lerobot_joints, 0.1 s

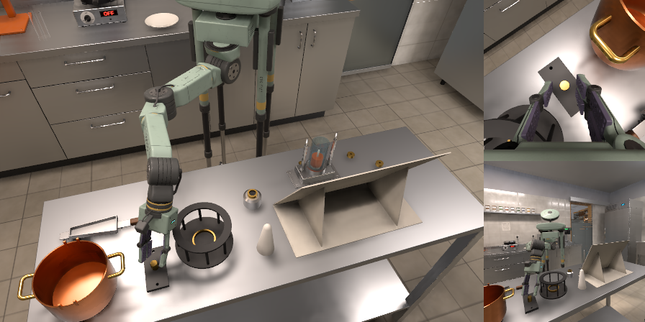R joints 23 96 -83 54 -106 77 39, 1004 31 62, 47 -6 -88, -13 -99 0, 41. Torso joints 617. Base. Camera 1381 363 886, -68 -17 -72, -24 97 0
{"j1.pos": 23.4, "j2.pos": 96.4, "j3.pos": -83.1, "j4.pos": 54.3, "j5.pos": -106.3, "j6.pos": 77.3, "j7.pos": 39.3, "grip.pos": 34, "t1.pos": 617.3, "forward.pos": 0.0, "left.pos": 0.0, "turn_left.pos": 0.0}

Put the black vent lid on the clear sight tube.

{"j1.pos": 22.4, "j2.pos": 95.3, "j3.pos": -83.7, "j4.pos": 52.3, "j5.pos": -106.7, "j6.pos": 75.8, "j7.pos": 38.3, "grip.pos": 30, "t1.pos": 617.4, "forward.pos": 0.0, "left.pos": 0.0, "turn_left.pos": 0.0}
